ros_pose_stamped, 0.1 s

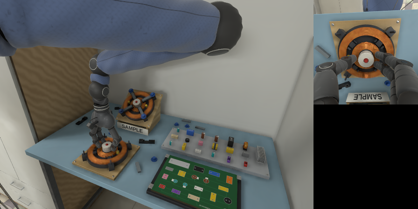R 514 -164 66, 1 -1 -100, -7 100 -1, 49, tips 0 -37 176, 15 35 178, -15 34 178. Base. Camera 87 -697 583, 76 48 -44, 54 -84 1
pose: {position: {x: 0.5137, y: -0.1637, z: 0.0661}, orientation: {x: -0.033, y: 0.999, z: -0.003, w: 0.004}}
gripper: {position: 0.0494}
thumb: {thumb_x: 0.0000, thumb_y: -0.0374, thumb_z: 0.1763}
index: {index_x: 0.0152, index_y: 0.0346, index_z: 0.1781}
middle: {middle_x: -0.0152, middle_y: 0.0343, middle_z: 0.1777}
base: {forward: 0.0000, left: 0.0000, turn_left: 0.000}

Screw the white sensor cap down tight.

pose: {position: {x: 0.5138, y: -0.1632, z: 0.0668}, orientation: {x: -0.243, y: 0.970, z: -0.003, w: 0.003}}
gripper: {position: 0.0493}
index: {index_x: 0.0152, index_y: 0.0347, index_z: 0.1780}
